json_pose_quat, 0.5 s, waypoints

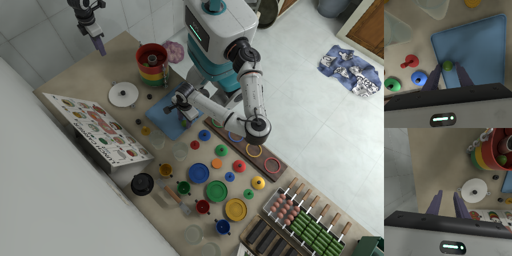R 540 -200 177, 0 0 -100, -20 98 0, 36. L 330 248 24, 0 0 -100, 20 -98 0, 47. Base. Camera 568 676 1045, -23 -34 -91, -88 48 4
{"right": {"position": [0.540, -0.200, 0.177], "rotation": [0.000, 0.100, -0.995, -0.001], "gripper": 0.036}, "left": {"position": [0.330, 0.248, 0.024], "rotation": [0.002, -0.995, -0.100, 0.000], "gripper": 0.047}, "base": [0.000, 0.000, 0.000]}

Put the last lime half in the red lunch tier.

{"left": {"position": [0.330, 0.248, 0.023], "rotation": [0.002, -0.995, -0.100, -0.001], "gripper": 0.028}}
